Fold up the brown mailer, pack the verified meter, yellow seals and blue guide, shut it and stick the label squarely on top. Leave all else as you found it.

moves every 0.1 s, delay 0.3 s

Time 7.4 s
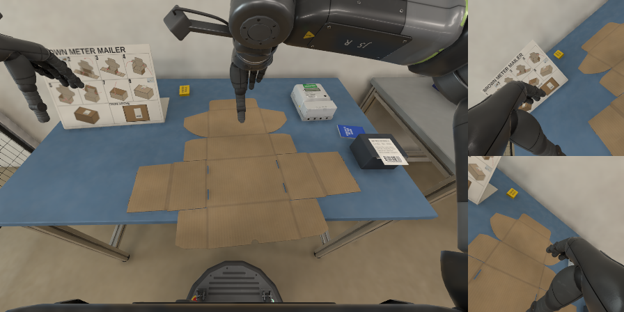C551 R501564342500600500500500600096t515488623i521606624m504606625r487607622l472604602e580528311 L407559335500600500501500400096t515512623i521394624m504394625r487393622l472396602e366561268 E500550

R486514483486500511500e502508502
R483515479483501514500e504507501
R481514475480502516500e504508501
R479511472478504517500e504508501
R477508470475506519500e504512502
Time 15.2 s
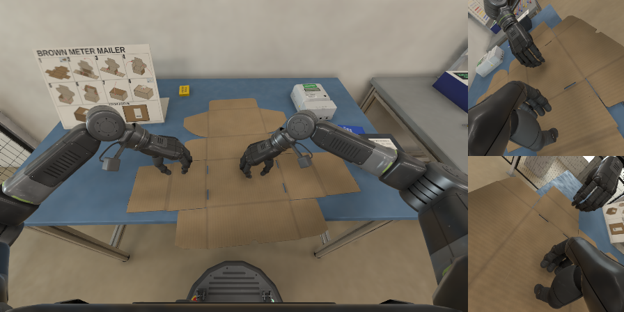C551 R515632337500600500400500491029t515525624i521569625m504569626r488570622l472572609e601586296 L453621331500600500401500483030t515475625i521431626m504431625r488430622l472428609e378591274 E500550

R500504499 L500517499
R500503499 L500512499
L501507499
R501501499m500501500 L501502499
hold
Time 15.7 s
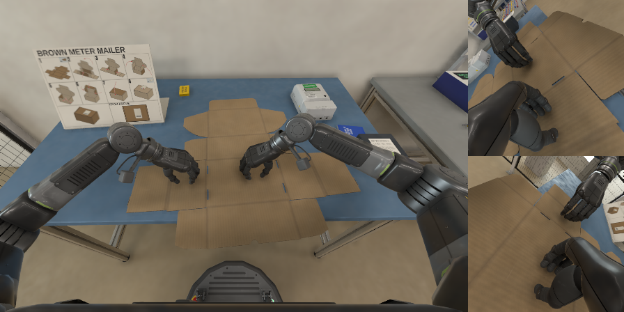C551 R515634337500600500400500491029t515524624i521569625m504569626r488570622l472572609e601587296 L455633331500600500400500490030t515475625i521431626m504431625r488430622l472428609e382597274 E500550

Ri500501500
Rm500501500
L500501499
R501502499 L500503499
R499503500t501500501 L499503500
R496503500 L496503502499501500500
R492503501500502499500t501500501 L491503505499502500500
R488503503500503500500 L486503509500502500500
R484504504500503500500 L481503512500503500500t499502500
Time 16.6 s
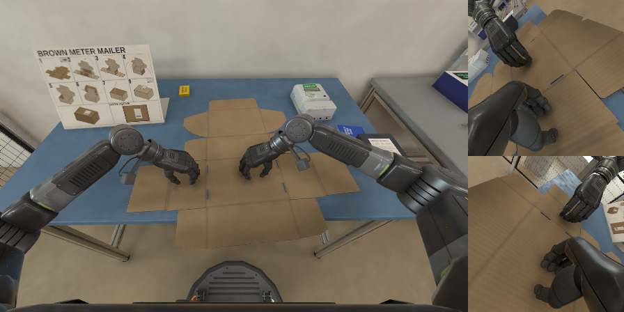C551 R515634337500600500400500491030t515524624i521569625m504570625r488570622l472572609e600588297 L455634331500600501400500490030t515475625i521431625m504431625r488430622l472428609e382598274 E500550

R481504504500503501500t499506499 L479503512500503500500t499503500
R480504504500503501500t499508499e488501508 L479503513500503501500i500502500
R480504503500503501500t499509498 L480503512500503501500t499504500i500503499
R483504503500503501500t499510498 L482503511500503501500
R487503502500503501500t499510498 L485503508500502501500i499504499
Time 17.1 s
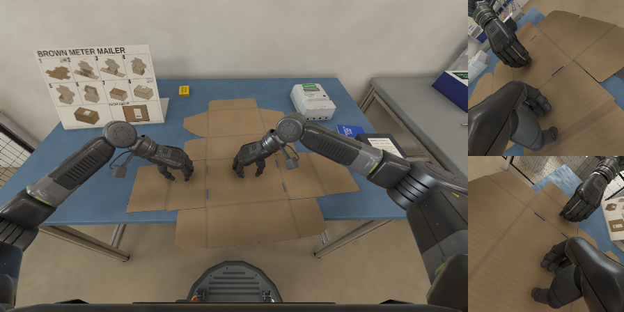C551 R509634339501600500400501495036t516518626i521569625m504570625r488570622l472572609e596588299 L449634335501600500400501495029t516474624i521429626m504431625r488430622l472428609e381597275 E500550

R492503502t499508499 L490503505
Rt499506499 L494502502500501501500t499500500i500501500m500501500
R498503500i500504501 Lt499495500i500501500m500502500
Rt499503499 Lt500490498i500503499m500504499
Rt499501500i500505501m500499500 Li500504499
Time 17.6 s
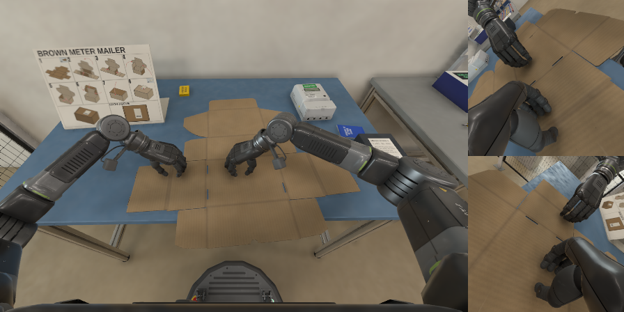C551 R503635340500600500400500499026t515527624i521567625m504570625r488570622l472572609e592588302 L443634339501600500400501499028t516474623i521432625m504430625r488430622l472428609e381595276 E500550

R499501499t500499500 L499501500t500495499i500503500m500501500
R500493499t500498501i500507502m500501501 L499492500t499509502i500497501m500497501
R500483499t500497501 L499483500
R500479500t500496501i500502500m500501500 L500479500i500497501
Ri500498499 L501486499
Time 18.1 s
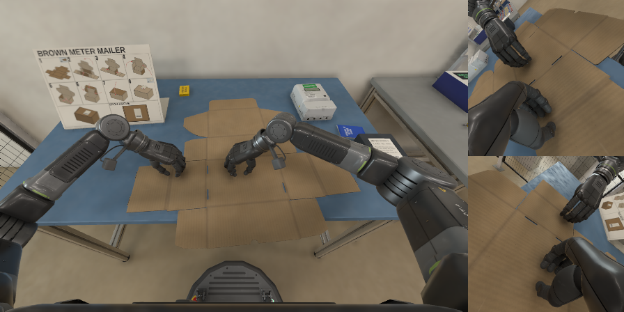C551 R502634340500600500400500499024t514529623i521567625m504569625r488570622l472572609e592588302 L442635339500600500400500499017t516466622i521433625m504433625r488430622l472428609e381595276 E500550

Rt501498500i500497499 L501494498
hold
L501499499
R501494499 L501494500
R501487498 L501487499
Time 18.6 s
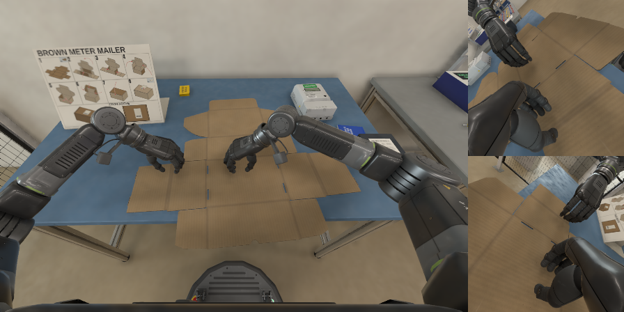C551 R502629340500600500400500499030t515525624i521570625m504570625r488570622l472572609e592586303 L442629339500600500400500499030t515475624i521430626m504431625r488430622l472428609e381593277 E500550

R501486498 L501486499
R501492499
hold
L501499499
R500499499
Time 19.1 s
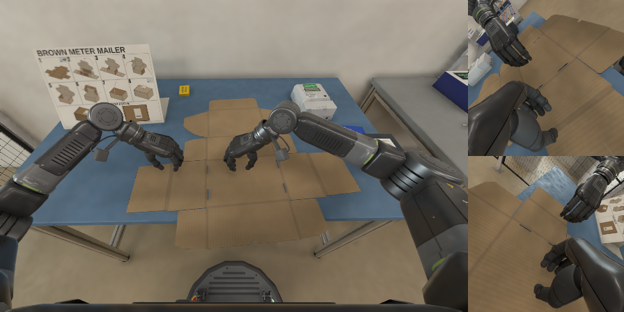C551 R503626339500600500400500499030t515525624i521569625m504570625r488570622l472572609e593585303 L442625339500600500400500499030t515475624i521430626m504431625r488430622l472428609e381592277 E500550

hold
hold
R500499499 L501498498
hold
R500499499
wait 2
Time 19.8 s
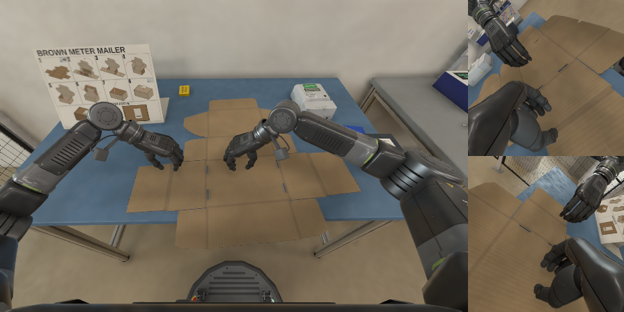C551 R502625339500600500400500499030t515525624i521569625m504570625r488570622l472572609e593585303 L443625339500600500400500499030t515475624i521430626m504431625r488430622l472428609e381592277 E500550

Rt500499500
Rt500494502i500507502m500494497r500498499
Rt500482502i498520502m501480482r501484490l502491498
Rt500471500i496529500m501475465r502473473l506473485
Rt500470497i495528496m502481456r502473455l507468466
Rm501492471r502487458l505478457
Rm501498486r501497472l501493466
Rt500496499m500500495l500500486
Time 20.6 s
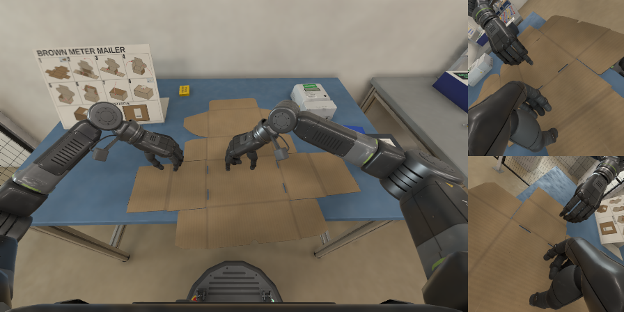C551 R502625339500600500400500499052t515503626i518594627m505546599r488548603l476553601e592585303 L443625338500600500400500499030t515475624i521430626m504431625r488430622l472428609e381592277 E500550

Rm500501496r500500496
Rl500500498
Rl500500498 Lt500501500i500499500
Lt500508502i499491502m500507496r500504498l500501500
Rl500500499 Lt500520502i497478501m501519480r501518487l503512496
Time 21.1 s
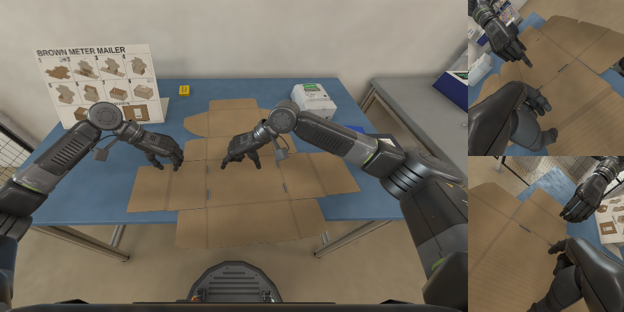C551 R502625339500600500400500499072t515488623i516605623m506543575r490540567l479538562e592585303 L443625338500600500400500499030t515475624i521430626m504431625r488430622l472428609e381592277 E500550

Lt500530500i495470499m502525461r502530466l506528482
Lt500529497i495474496m501517458r502526456l506530464
Li498485496m501507473r502512462l504520458
Li499494498m501502489r501501477l501505472
Lm500500494r500499493l500501488
Lt501501500r500500498
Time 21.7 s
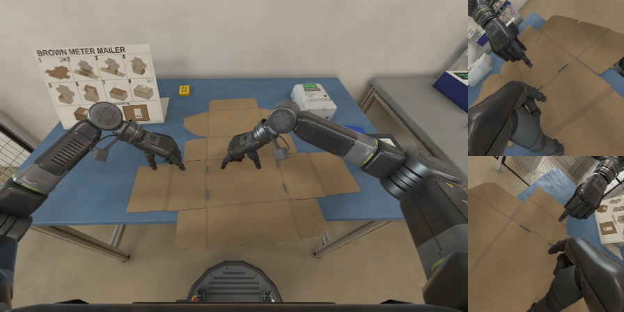C551 R502625339500600500400500499072t515487623i516605623m506544575r490540566l478539560e592585303 L443625338500600500400500499061t515503625i516400626m506456589r489459590l478455592e381592277 E500550

Lr500500498l500500498
Lr500500498l501500498
hold
Lr500499499l500500498
hold
hold
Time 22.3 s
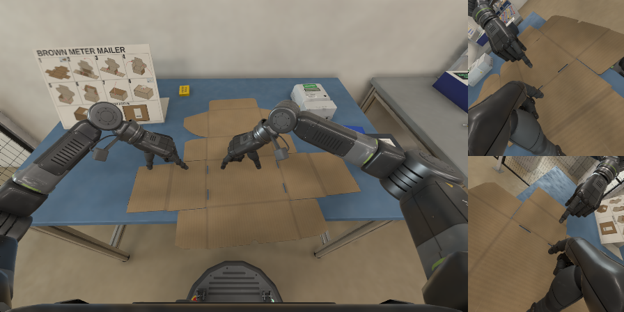C551 R502625339500600500400500499072t515487623i516605623m506544575r490540566l478539560e592585303 L443625338500600500400500499072t515512623i515394624m506456574r490461567l479462562e381592277 E500550

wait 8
R513498494500499502500t500510502i499488502 L500498506500500499500t500495501i500505501
R525498489500498503500t500516501i499482498 L499497514500500498500t500490502i500510502
R534497485500497504500t500516499i499483494 L499496519500500497500t500488501i500511501
R533497485500497505500t500511494i500487487 L499496519t500489499i500512497
R533497485499497505500t500510488i501489485 L499497519501500498500t499490494i499512491
R533498486499497504500t501511485i502489490 L498497518501500498500t500489488i500513484
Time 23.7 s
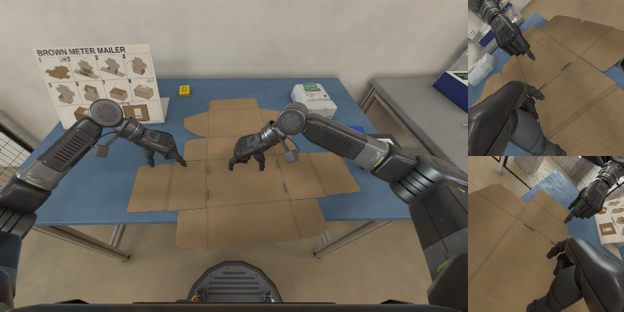C551 R508625337498600500400498498053t515499625i515590624m506544575r490540566l478539560e597585300 L442625342502600500400502499062t516505625i516401625m506456574r490460566l479461560e382592279 E500550

R533498486499497504500t501510487i502490495 L498497518500500497500t501488484i501512486
R532498486500497504500t501512493i500497499 L498497519500500497500t501490487i502511491
R532499485500498503500t500506498 L499497519t501488492i501509497
R532500486500498502500t500505499i501493498m500500498r500500499l501501498 L499497519500500498500t499496498i500502498l500499499
R533502486499499502500t500498500i500497500m500500499l500500499e521490475 L498497519501500498500t500488497i501509497m500500498r500500498l501499498
